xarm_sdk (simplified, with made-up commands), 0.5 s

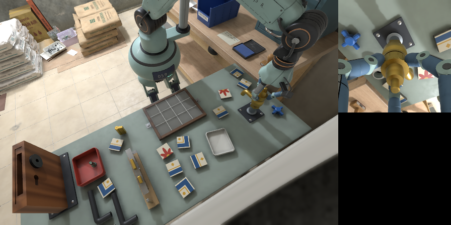R 538 215 128, -1 0 -100, -82 -57 1, 33, tips 0 -24 145, 21 13 145, -22 12 145. Base. Camera 757 -217 642, -51 15 -85, 41 91 -9
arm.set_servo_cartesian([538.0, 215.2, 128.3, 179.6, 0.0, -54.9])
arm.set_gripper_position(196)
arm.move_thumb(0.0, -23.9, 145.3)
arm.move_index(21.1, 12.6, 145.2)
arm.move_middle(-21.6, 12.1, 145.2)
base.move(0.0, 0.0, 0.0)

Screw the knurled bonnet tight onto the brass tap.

arm.set_servo_cartesian([538.0, 214.6, 128.4, 179.7, 0.0, -17.8])
arm.set_gripper_position(234)
arm.move_thumb(0.0, -26.9, 145.3)
arm.move_index(24.1, 13.6, 145.2)
arm.move_middle(-24.5, 13.9, 145.3)
base.move(-0.1, 0.1, 0.0)
